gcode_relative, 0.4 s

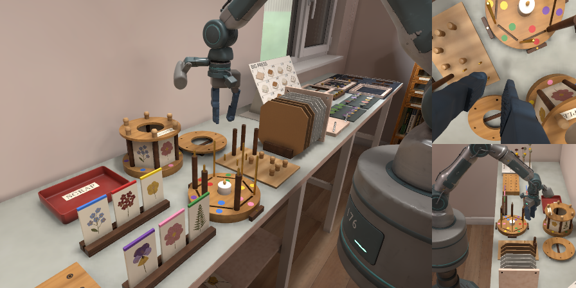R 467 -347 187, 0 0 -100, 99 10 0, 27. Base. Camera 530 488 496, -6 -90 -43, -100 6 2

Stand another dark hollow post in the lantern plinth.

G91 G1 X-41.0 Y-69.0 Z-26.6
